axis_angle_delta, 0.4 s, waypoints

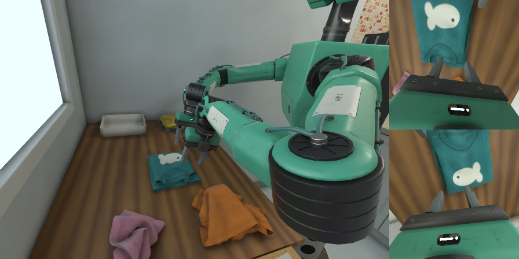R 520 168 859, 11 24 -96, 85 47 22, 54. L 454 280 859, 26 -3 -96, -86 -46 -22, 54. Base. Camera 335 818 1227, 20 -89 -41, -96 -25 8

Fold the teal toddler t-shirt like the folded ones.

right position: 0.2 -0.1 -3.5; rotation: 0.13 -0.19 0.97 5.6
left position: -0.4 -1.1 -3.5; rotation: 0.13 -0.22 0.97 5.8
base: 0.0 0.0 0.0
